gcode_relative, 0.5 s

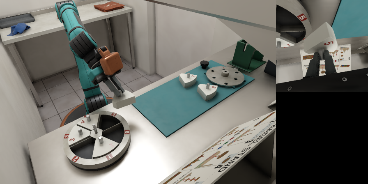R 478 -41 150, 72 14 -68, -19 98 0, 13. Camera 982 -316 583, -64 46 -61, 63 77 -7

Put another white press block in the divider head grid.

G91 G1 X1.1 Y-66.2 Z-31.8 A0.0 B0.4 C5.8 S0.0
